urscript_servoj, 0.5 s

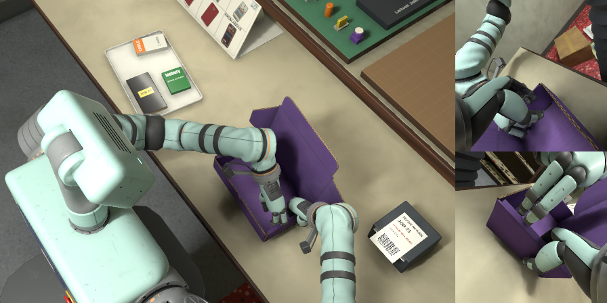R joints 45 42 -49 93 104 -70 -26, 450 -89 20, 0 5 -100, 6 100 5, 4, tips 11 32 103, 15 48 104, 3 49 104. L joints 47 13 -40 97 91 -102 2, 391 -60 78, 1 4 -100, 8 100 4, 23, tips 13 -22 104, 17 -56 106, 3 -60 106. Torso joints 295. Base. Camera -35 -470 1312, 31 42 -85, 81 -59 0
servoj([0.7895, 0.7314, -0.8543, 1.6202, 1.8189, -1.2271, -0.4490]) # right
rq_move(243) # right
set_thumb([0.011, 0.032, 0.103]) # right
set_index([0.015, 0.048, 0.104]) # right
set_middle([0.003, 0.049, 0.104]) # right
servoj([0.8167, 0.2327, -0.7065, 1.7002, 1.5906, -1.7850, 0.0387]) # left
rq_move(182) # left
set_thumb([0.013, -0.022, 0.104]) # left
set_index([0.017, -0.056, 0.106]) # left
set_middle([0.003, -0.060, 0.106]) # left
set_torso([0.295])
set_base([0.000, 0.000, 0.0000])

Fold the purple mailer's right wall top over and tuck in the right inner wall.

servoj([0.7920, 0.7348, -0.8551, 1.6294, 1.8173, -1.2284, -0.4403]) # right
rq_move(254) # right
set_thumb([0.014, 0.056, 0.090]) # right
set_index([0.017, 0.031, 0.096]) # right
set_middle([0.003, 0.042, 0.101]) # right
servoj([0.8697, 0.2440, -0.7203, 1.7134, 1.6388, -1.8246, 0.1121]) # left
rq_move(184) # left
set_index([0.018, -0.057, 0.106]) # left
set_middle([0.004, -0.059, 0.108]) # left
set_base([0.000, 0.000, -0.0001])
